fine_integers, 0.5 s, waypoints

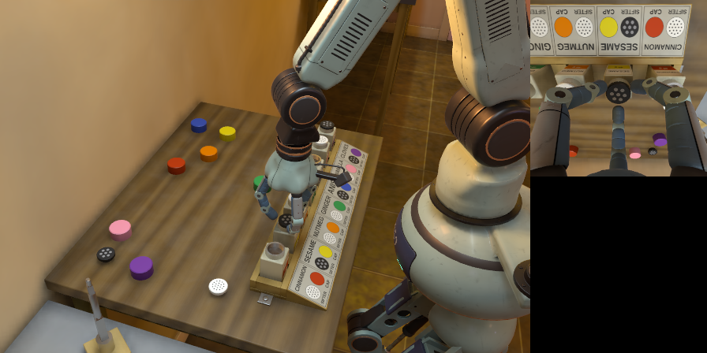R 317 66 948, 0 -1 -100, 71 71 -1, 37, tips 0 -26 146, 23 13 146, -24 13 146. Base. Camera 351 750 1570, 1 -79 -61, -100 -5 4
31730,6648,94822,12028,28972,-132,3658,0,-2564,14618,2292,1254,14586,-2363,1325,14556,0,0,0

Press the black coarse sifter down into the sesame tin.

28922,7448,95955,12052,29029,-47,5451,0,-3503,14677,3072,1753,14691,-3107,1800,14609,-22,-5,0
